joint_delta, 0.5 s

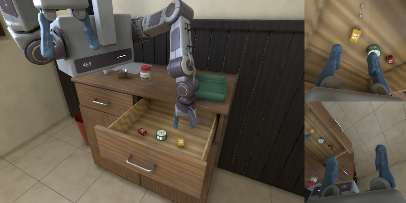R joints 162 12 27 83 74 -71 -50, 377 -237 485, 0 0 -100, 0 -100 0, 72. L joints 112 -3 30 87 36 -30 -49, 400 118 129, -9 10 -99, -74 -67 0, 48. Torso joints 401. Base. Camera 714 -362 548, -63 61 -48, 71 71 -2

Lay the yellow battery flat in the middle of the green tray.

L422477466451473536459497 B500500500
